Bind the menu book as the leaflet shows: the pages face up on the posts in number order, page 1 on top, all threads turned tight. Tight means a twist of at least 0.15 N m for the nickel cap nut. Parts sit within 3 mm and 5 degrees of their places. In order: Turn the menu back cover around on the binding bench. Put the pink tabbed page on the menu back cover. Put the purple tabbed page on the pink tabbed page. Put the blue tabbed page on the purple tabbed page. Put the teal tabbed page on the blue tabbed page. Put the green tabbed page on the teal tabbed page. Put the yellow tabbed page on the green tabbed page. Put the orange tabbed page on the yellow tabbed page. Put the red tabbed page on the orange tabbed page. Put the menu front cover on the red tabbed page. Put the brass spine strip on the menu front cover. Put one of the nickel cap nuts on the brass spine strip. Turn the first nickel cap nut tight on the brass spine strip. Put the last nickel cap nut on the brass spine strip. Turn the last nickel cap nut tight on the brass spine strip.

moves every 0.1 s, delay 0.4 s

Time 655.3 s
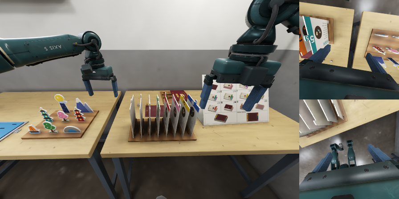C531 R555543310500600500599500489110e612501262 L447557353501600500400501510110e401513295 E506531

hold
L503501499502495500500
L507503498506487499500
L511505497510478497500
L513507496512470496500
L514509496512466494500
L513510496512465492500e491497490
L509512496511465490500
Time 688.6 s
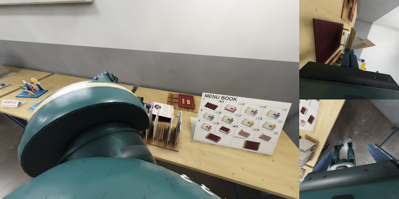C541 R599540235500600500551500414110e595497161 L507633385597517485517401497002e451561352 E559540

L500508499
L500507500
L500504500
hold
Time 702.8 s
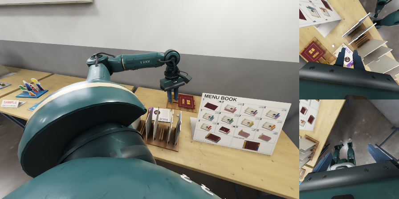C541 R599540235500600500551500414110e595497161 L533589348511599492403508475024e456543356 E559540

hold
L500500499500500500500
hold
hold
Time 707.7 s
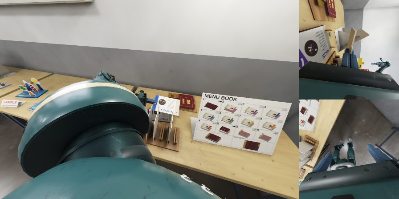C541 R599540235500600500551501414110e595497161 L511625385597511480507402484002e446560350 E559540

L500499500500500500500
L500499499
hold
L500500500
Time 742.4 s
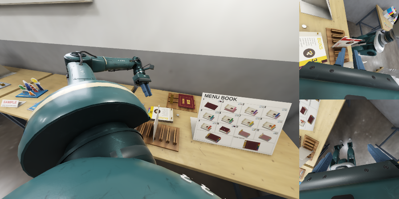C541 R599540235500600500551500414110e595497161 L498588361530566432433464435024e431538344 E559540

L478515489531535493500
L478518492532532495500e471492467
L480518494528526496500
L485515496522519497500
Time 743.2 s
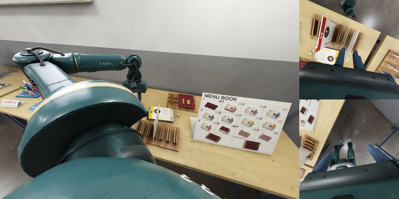C541 R599540235500600500551500414110e595497161 L481594349500600493402502520024e411530323 E559540

hold
L499509500
L499517501500500501495
L500523501
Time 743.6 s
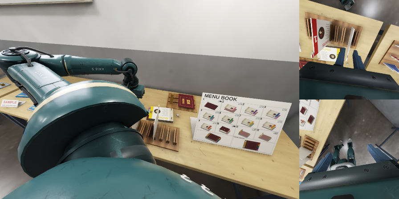C541 R599540235500600500551500414110e595497161 L479596348500600500403500526024e411530322 E559540

L500524501500500500495
L500522500
L500517500
L500510500
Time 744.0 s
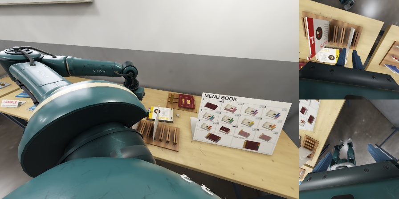C541 R599540235500600500551500414110e595497161 L479602349499600500403500526019e412529323 E559540

hold
hold
L500500500500500500485
hold
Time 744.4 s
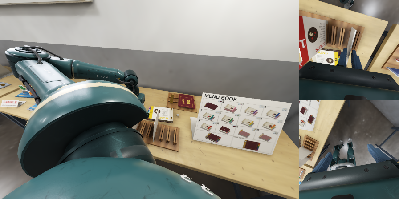C541 R599540235500600500551500414110e595497161 L479609349500600500403500526015e413529325 E559540

hold
hold
hold
hold
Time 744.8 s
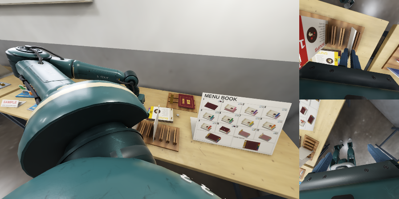C541 R599540235500600500551500414110e595497161 L479609349500600500403500526003e413529325 E559540

L500490500
L500480501e494502493
L502473508
L505473518
L509479533
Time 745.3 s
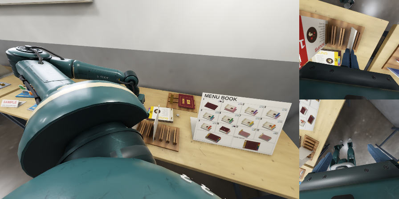C541 R599540235500600500551500414110e595497161 L479608349500600500403500526002e413529325 E559540

L513486545
L515492553
L515494555500499500500
L514495550499494500500
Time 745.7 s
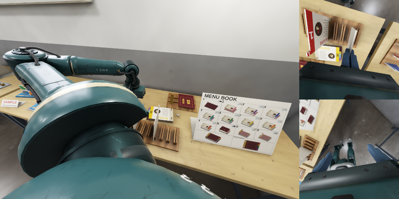C541 R599540235500600500551500414110e595497161 L481598354500600500403500526002e413530325 E559540

L513495542496487500500
L511497530490476499500
L510499519485467497500
L510501512482462496500
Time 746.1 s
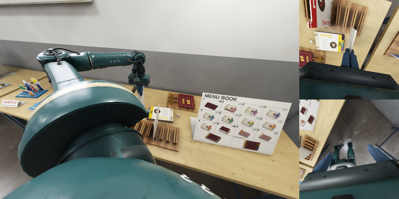C541 R599540235500600500551500414110e595497161 L487594378500600498403501522002e425535339 E559540

L510503508479460496500
L511505504477459495500
L511507502475459495500
L511508501473460494500
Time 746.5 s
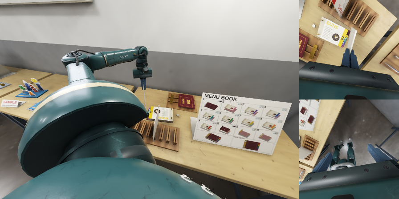C541 R599540235500600500551500414110e595497161 L492593388509597479403504478002e434539347 E559540

L511511501470461494500
L511513499468462494500
L511515498466463494500
L511518497465465495500
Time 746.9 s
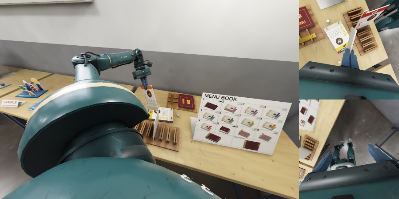C541 R599540235500600500551501414110e595497161 L497596389536583458433492426002e439541349 E559540

L510521497463466496500
L509524496462468497500
L508528496461469498500
L508532496461470499500
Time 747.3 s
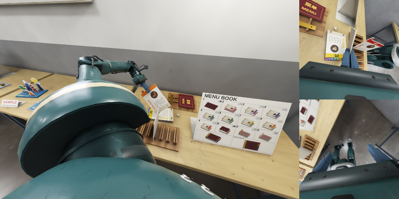C541 R599540235500600500551501414110e595497161 L501603389568556452477454414002e441545350 E559540

L507535496462472500500e509518502
L506537495465476500500e512520502
L505536496471480501500
L503530497481487501500
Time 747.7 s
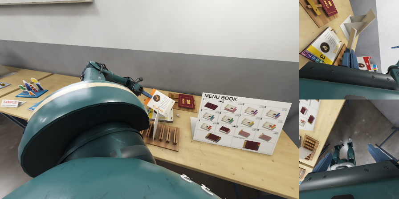C541 R599540235500600500551501414110e595497161 L505615387589529465508414450002e443551351 E559540

L502520498491493500500
L501509499497498500500
hold
hold
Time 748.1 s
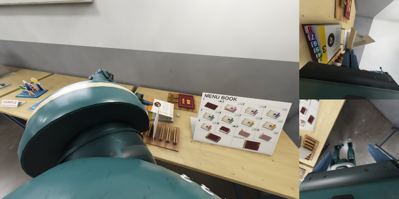C541 R599540235500600500551500414110e595497161 L506630385597518483517402494002e448560351 E559540

hold
L501501500
L502503499500499500500
L502504498
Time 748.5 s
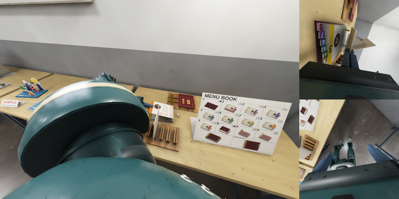C541 R599540235500600500551500414110e595497161 L507632385597518485518402497002e448561351 E559540

L501504499
L500504499
L500505500
L500506500
L501507500
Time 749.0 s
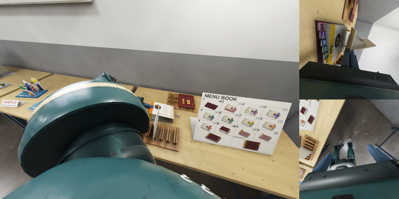C541 R599540235500600500551500414110e595497161 L507633385597518486518402497002e449562351 E559540

L500506500
L500505500
L500504500
hold
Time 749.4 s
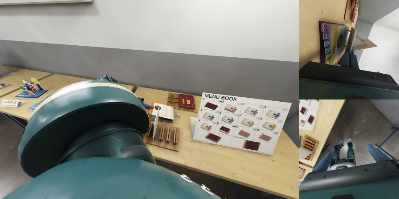C541 R599540235500600500551500414110e595497161 L507636385597518485518402497002e450565350 E559540

hold
hold
L500500500500500500510
L500500500500500501513
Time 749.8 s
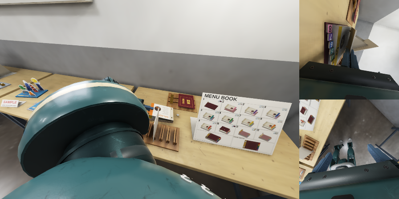C541 R599540235500600500551500414110e595497161 L507638385597518485518402497002e451567350 E559540

L499500500501500504500
L498500500501500508508
L496501500502500513500
L495502501502500516505
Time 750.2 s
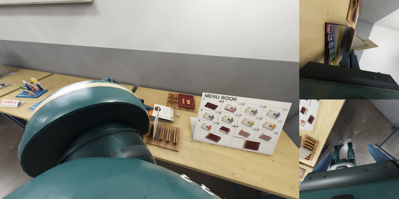C541 R599540235500600500551500414110e595497161 L507638385597519486518402497013e451566350 E559540

L494502501503500518500
L493502501503500518503
L490502501502500516500
L486501502502500512500
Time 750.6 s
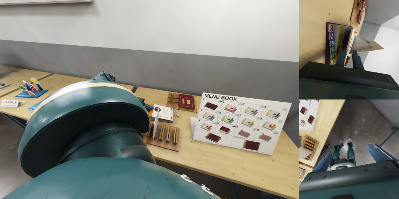C541 R599540235500600500551500414110e595497161 L506638385593535486535406495026e447558351 E559540

L482497503501500507500
L480492502501502502500
L484481496502509498500
L490471489504517495500
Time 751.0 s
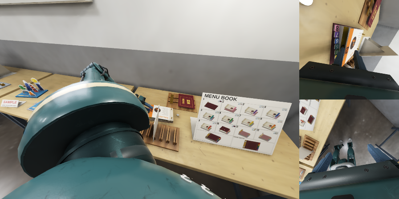C541 R599540235500600500551500414110e595497161 L502639385582556488555417492029e441549350 E559540

L497462480508529491500
L500459472512540488500
L502458469514545486500
L503459469516546485497
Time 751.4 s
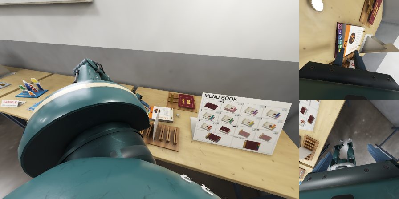C541 R599540235500600500551500414110e595497161 L495631384581555480553417482029e437544348 E559540

L505459470518546483500
L506459472519546483500
L508459474521545483500
L510461476523543483500
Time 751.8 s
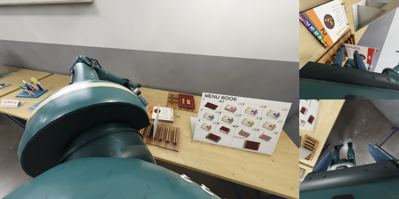C541 R599540235500600500551500414110e595497161 L496614371566550444513419443027e436542347 E559540

L512465478524541484500
L512469480525540484497
L512476481526539486500
L512482482527537487500
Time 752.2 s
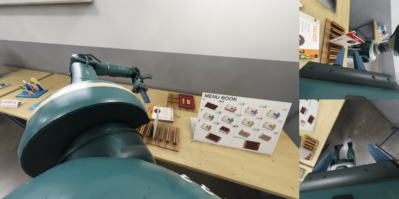C541 R599540235500600500551500414110e595497161 L499597360535558427453443432026e435540347 E559540

L512490482527536489500
L511499482528535490500
L510510482530535492500
L508518482531534493500
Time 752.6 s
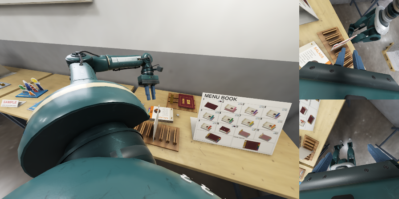C541 R599540235500600500551500414110e595497161 L504587352510580441411480458023e435539347 E559540

L507522483527529494500
L505521487521521496500
L503513493512512498500
hold
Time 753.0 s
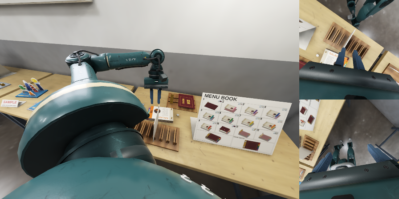C541 R599540235500600500551500414110e595497161 L508590344499598480400500505023e435539347 E559540

hold
L499500500
hold
hold
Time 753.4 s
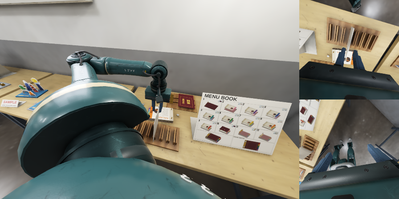C541 R599540235500600500551500414110e595497161 L510596341500600500403500526023e436539347 E559540

hold
L500506500
L499513500
L500518499
L500519499500500500494
